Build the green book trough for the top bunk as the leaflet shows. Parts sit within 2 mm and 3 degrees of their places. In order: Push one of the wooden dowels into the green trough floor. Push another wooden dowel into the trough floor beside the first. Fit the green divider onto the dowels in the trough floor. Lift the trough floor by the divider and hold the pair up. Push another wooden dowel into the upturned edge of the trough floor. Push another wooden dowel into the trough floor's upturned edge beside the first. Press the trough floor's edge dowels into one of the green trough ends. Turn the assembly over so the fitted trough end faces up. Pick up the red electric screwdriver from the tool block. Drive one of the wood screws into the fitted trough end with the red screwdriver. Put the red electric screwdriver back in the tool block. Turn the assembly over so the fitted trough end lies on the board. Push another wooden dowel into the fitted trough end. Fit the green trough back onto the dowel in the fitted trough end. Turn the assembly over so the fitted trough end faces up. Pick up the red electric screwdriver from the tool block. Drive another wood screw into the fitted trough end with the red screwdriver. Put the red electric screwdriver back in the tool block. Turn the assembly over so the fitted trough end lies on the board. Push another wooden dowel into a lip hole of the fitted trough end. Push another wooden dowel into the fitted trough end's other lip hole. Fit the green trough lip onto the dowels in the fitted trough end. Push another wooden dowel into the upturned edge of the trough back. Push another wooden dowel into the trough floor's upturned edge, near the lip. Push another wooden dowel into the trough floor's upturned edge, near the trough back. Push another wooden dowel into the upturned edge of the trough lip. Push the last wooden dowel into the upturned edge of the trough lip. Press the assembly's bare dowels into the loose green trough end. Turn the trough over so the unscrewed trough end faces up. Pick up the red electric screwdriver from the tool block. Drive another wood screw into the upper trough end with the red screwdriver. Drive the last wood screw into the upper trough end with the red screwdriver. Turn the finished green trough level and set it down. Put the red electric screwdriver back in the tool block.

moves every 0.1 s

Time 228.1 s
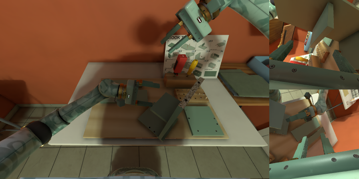C550 R526546342431572491428434522035e604533293 L521592317599515492484598485110e410592278 E500550

R484478506516494509500 L498503503490488512500
R486488504515494509500 L497504503491489512500
R485499502510496506500 L497504504491489512500e493489508
R485507501505498503500 L496505504490488512500e496491506
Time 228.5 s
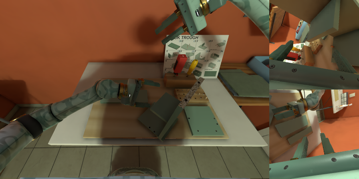C550 R519540344424565499435424502035e603534294 L520594319595532505471591469110e405587282 E500550

R490507500 L494506504490488511500
R496503499 L493506505490489511500
L492507506490489512500
L490508507491488512500
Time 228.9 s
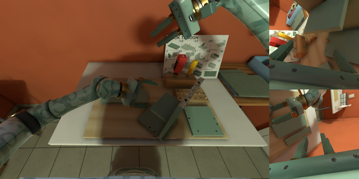C550 R516542344424564500436424500035e602536295 L517597322586549515464579451110e405583284 E500550

L487509508491488512500
L485510508491489512500
L483511510491489512500
L480513513490489512500
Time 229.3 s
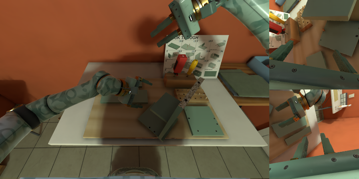C550 R516542344424564500436424500035e602536295 L511601326573565522462565434110e405580287 E500550

L475514515490489512500
L472515517491488512500
L470516518491488512500
L468517519491489512500
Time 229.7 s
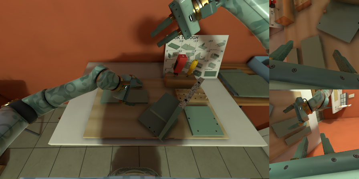C550 R516542344424564500436424500035e602536295 L499608333556579523465548420110e404575290 E500550

L469516519491489512500
L470515517491489512500
L473514515491489512500
L476513513491488512500
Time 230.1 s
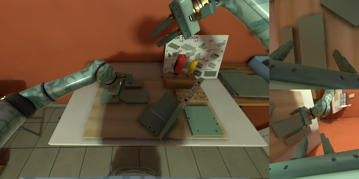C550 R516542344424564500436424500035e602536295 L486615341538591519472531409110e404570293 E500550

L480512510491488512500
L482510508491488512500
L485509506491489512500
L487508505491489512500
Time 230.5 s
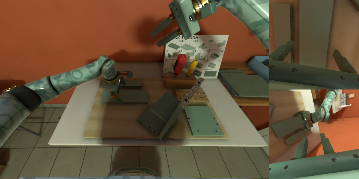C550 R516542344424564500436424500035e602536295 L478620345519598511485514402110e409566297 E500550

L489507504491489512500
L490507503492489511500
L493510501494492508500
L496511500497496505500
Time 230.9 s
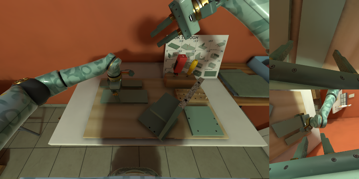C550 R516542344424564500436424500035e602536295 L474623346504600502498502400110e416563301 E500550

L499507500
hold
L500500499500500500500
hold
L500501499
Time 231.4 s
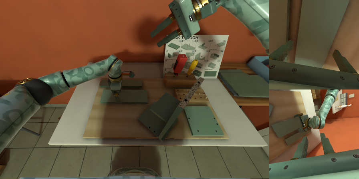C550 R516542344424564500436424500035e602536295 L474625346501600500500500400110e417563301 E500550

L498507500
L495513500
L496516500
L498514500
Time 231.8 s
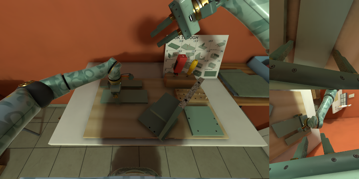C550 R516542344424564500436424500035e602536295 L472630346501600500500500400110e417566300 E500550

L500508500
hold
hold
L500499499500500501460
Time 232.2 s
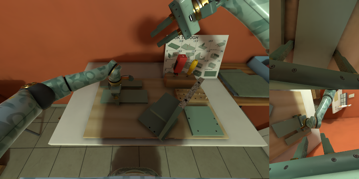C550 R516542344424564500436424500035e602536295 L472632346501600500500500400110e418567300 E500550

L500500499500500501460
L500500500500500500460
L500500500500500500490
L500498500500500500490
L500490500500500500490
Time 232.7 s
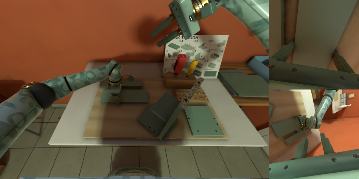C550 R516542344424564500436424500035e602536295 L472632346500600500500500400100e418567300 E500550

L500479499500500499500
L503464498500500493500
L506454497500500487500
R500499499 L507449496500500484500
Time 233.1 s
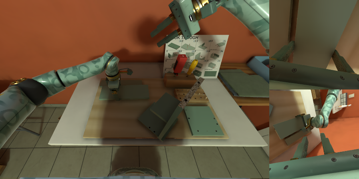C550 R516542344423564500436423500035e602536295 L473622346506600500500500400100e413562300 E500550

L508450495500500483500
L508450496500500482500
L508450496500500481500
L508450496500500481500
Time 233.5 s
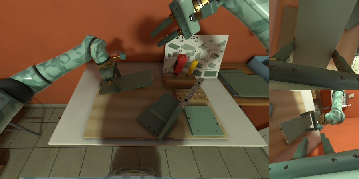C550 R516542344423564500436423500035e602536295 L477598344534594500500500400100e404559298 E500550

L508450495500500482500
L508450495500500482500
L507452495500500483500
L505462496500500486500
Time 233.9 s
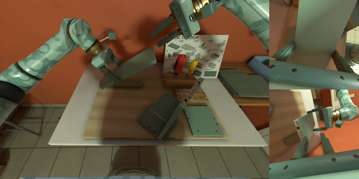C550 R516542344424564500436424500035e602536295 L480578342557582500500500400100e400558296 E500550

L504473497500500490500
L502486498
L500494499500500498500
hold
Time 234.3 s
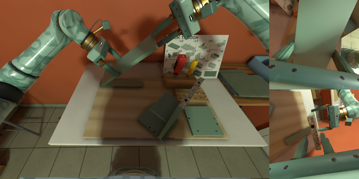C550 R516542344424564500436424500035e602536295 L481571342564577500500500400100e400558295 E500550

hold
R482511502502500500500
R465523504
R458530502501500500500
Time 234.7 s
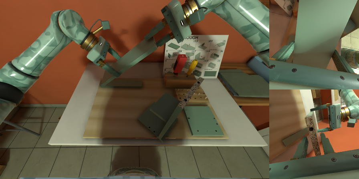C550 R509547345424565501435424499035e598538297 L481571342564577500500500400100e399558295 E500550

R461529501 L500499500
R470524500
R479517499
R486512498 L503496498
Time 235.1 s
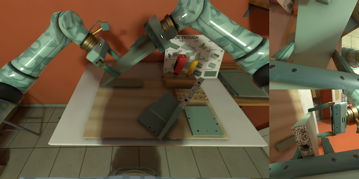C550 R498556346423564501436423499035e592543300 L480572342563577500500500400100e399559295 E500550

R489510498500500500465
R491509498
hold
L509492498500501496500
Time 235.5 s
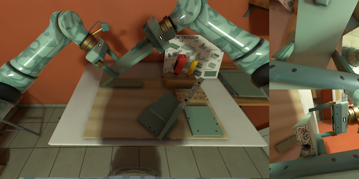C550 R497557346424565500435424499014e591543301 L479572342562578500501500400100e399558295 E500550

hold
L509492498
hold
hold
L509492498500501496510
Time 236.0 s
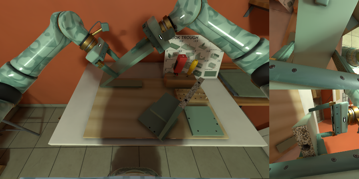C550 R497557346424565500435424499015e591543301 L479572342562578500501500400100e399558295 E500550

hold
hold
hold
L494493499
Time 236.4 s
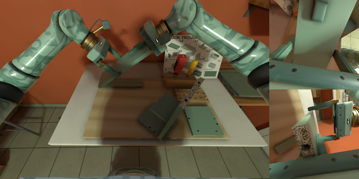C550 R495559345424565501435424499015e590544301 L481570342565576499500500400110e400558295 E500550

L483480499500500500500
R502497499501498498500 L481477499
R504495498503494493500 L489487498
R507495498505490489500
